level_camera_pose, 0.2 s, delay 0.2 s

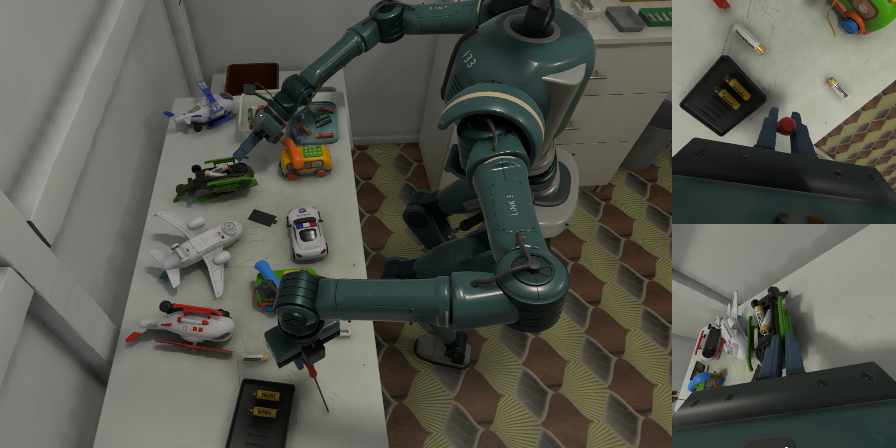R -233 788 831, -68 50 -53, -28 49 82, 6. L -50 779 317, 0 100 0, 86 0 51, 17. Base. Camera 1614, 0 79 62, 100 0 0
R442697458432550447472549582006 L487695329500600500586500551017 B500500500

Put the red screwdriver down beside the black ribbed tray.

R442697458432550447472549582000 L483705337500600500586500551014
